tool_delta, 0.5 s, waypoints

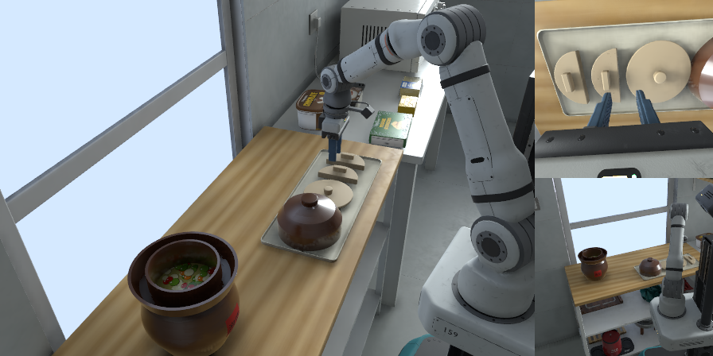R 157 714 1166, 0 100 0, -38 0 -92, 36. Base. Camera 819, -3 56 83, 100 5 0

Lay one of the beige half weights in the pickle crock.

R508468507500500505500 B500500500
